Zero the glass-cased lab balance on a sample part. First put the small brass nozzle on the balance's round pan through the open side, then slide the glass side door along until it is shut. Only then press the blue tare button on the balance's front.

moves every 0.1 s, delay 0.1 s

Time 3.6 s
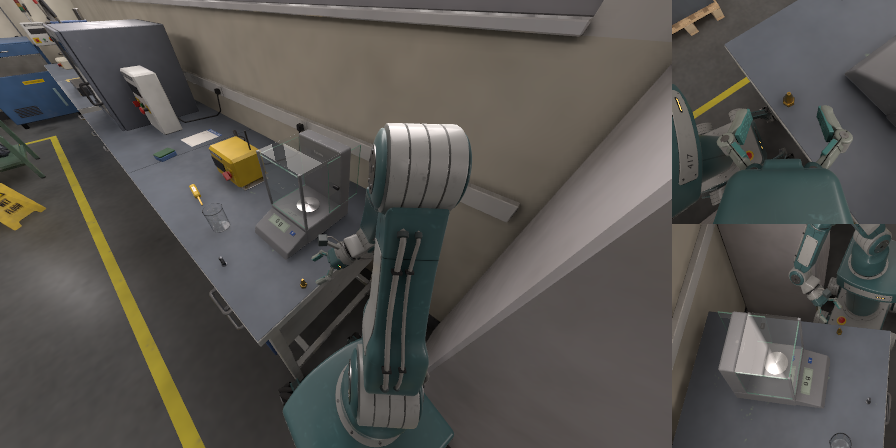C546 R481644338420557483479500598069

hold
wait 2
R501497499
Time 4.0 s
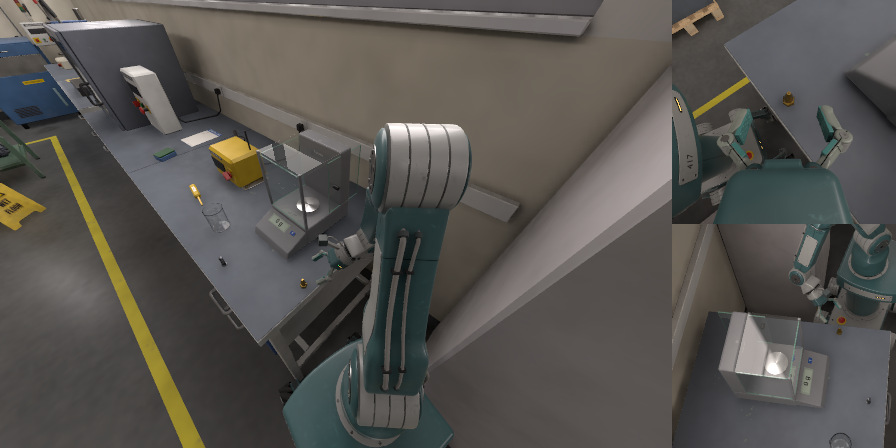C546 R481644338420557483479500598069

hold
hold
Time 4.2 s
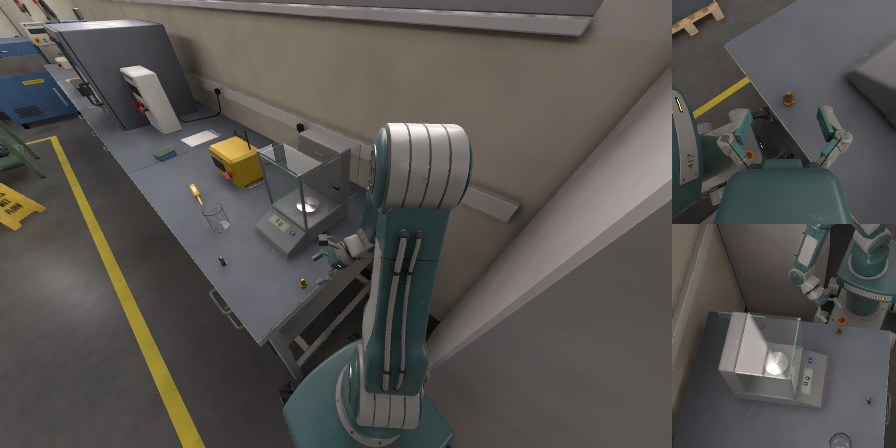C546 R482644338420557483479499598069

R499500499499500500492
R495506498
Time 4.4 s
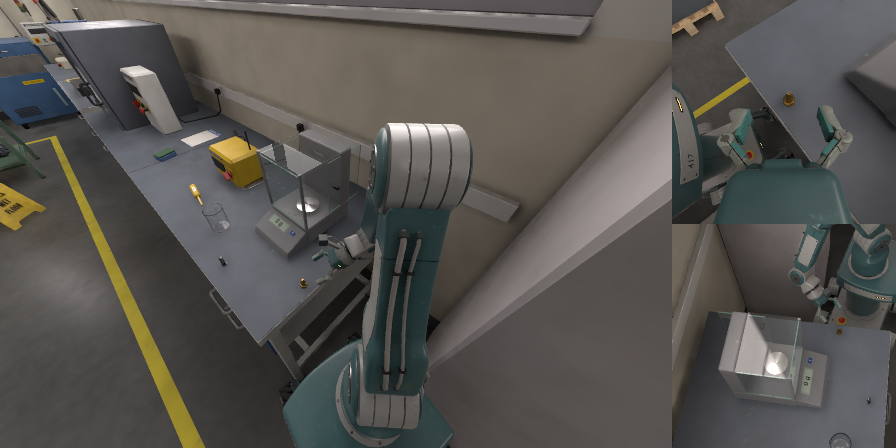C546 R482644338420557483479500598069

R490514499500500500483
R486519499
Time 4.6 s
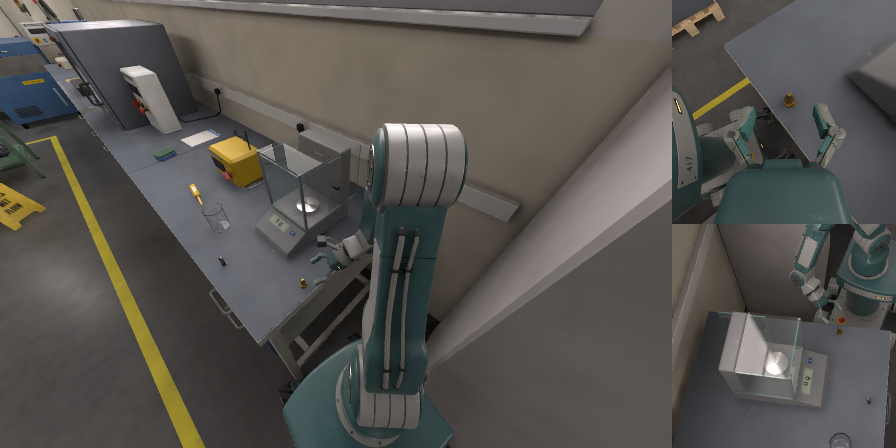C546 R479647338420557483479500598054

R485521499500500500488
R485521498
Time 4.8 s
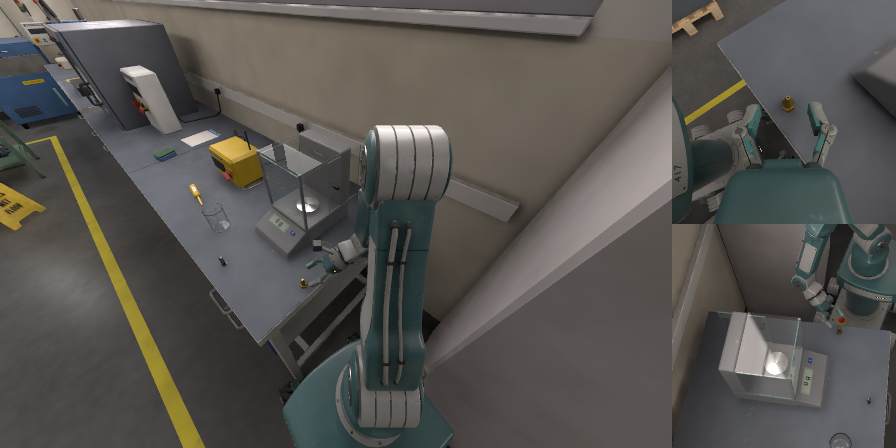C546 R476652338420557483479501598045

R486519498500501500493
R488515499
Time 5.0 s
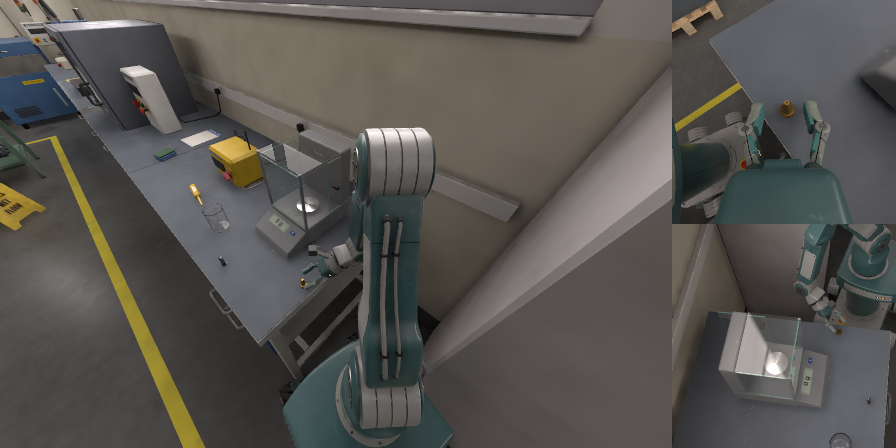C546 R472657337420557483480501598039

R493510499
R497504499
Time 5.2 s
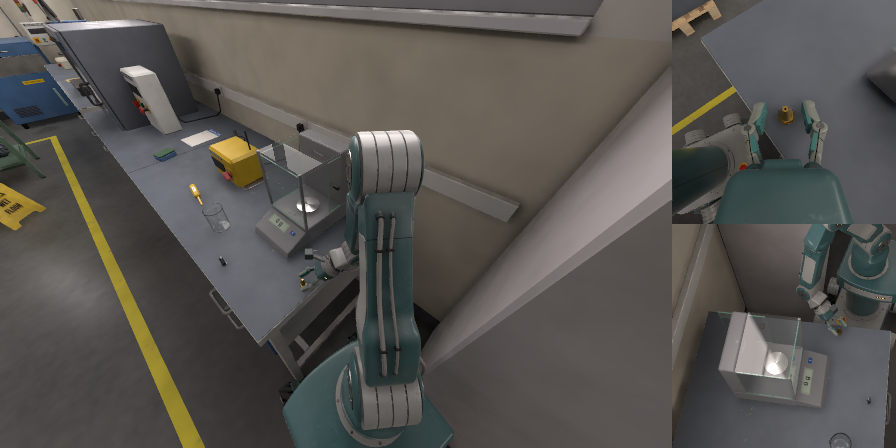C546 R471659337420557483480501598039

hold
hold
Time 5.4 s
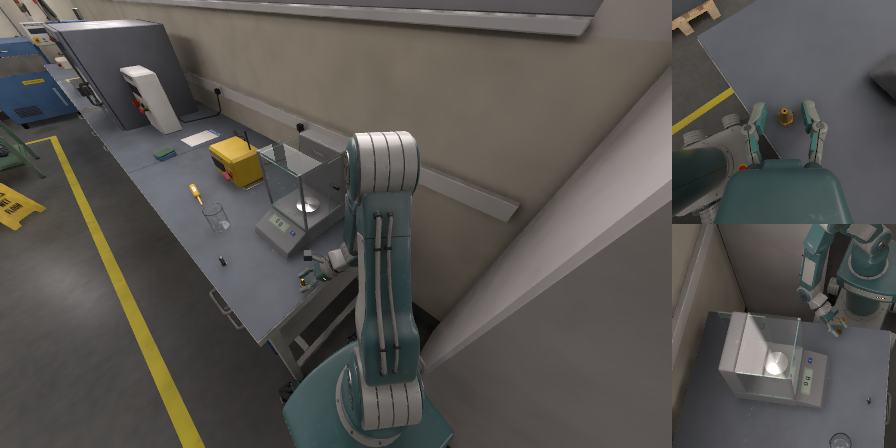C546 R473659341420557484481501598039

R501498499500500500461
hold
hold
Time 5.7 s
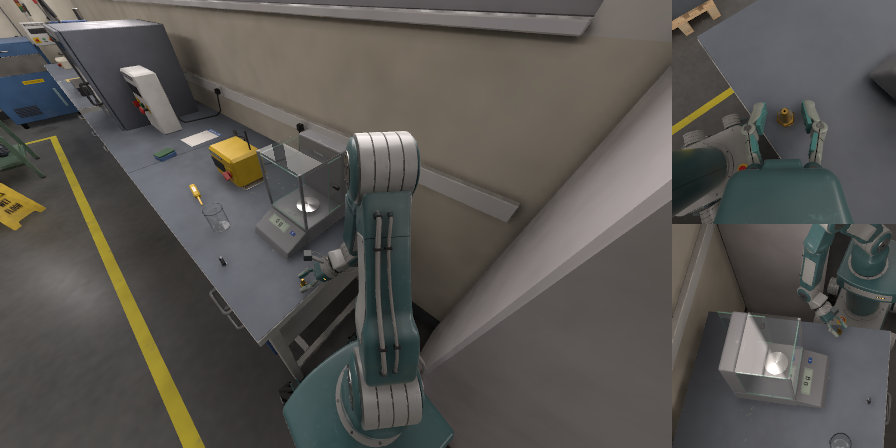C546 R473659341420558484481501598038

R500499500
hold
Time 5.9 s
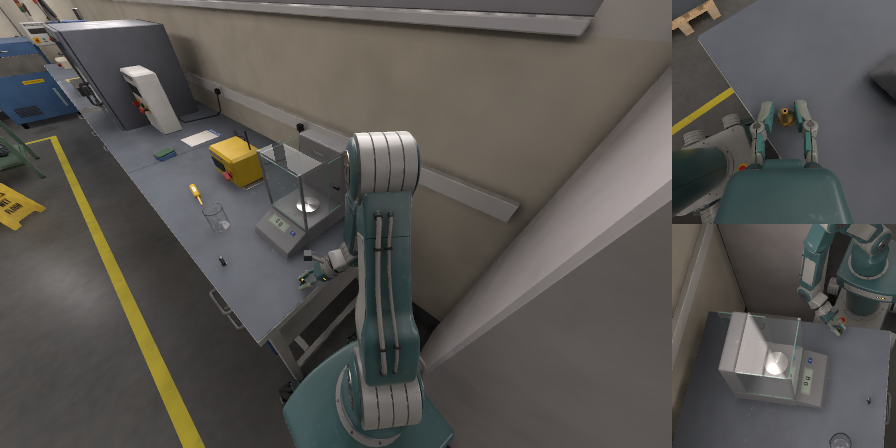C546 R473659341420557484481501598015

hold
hold
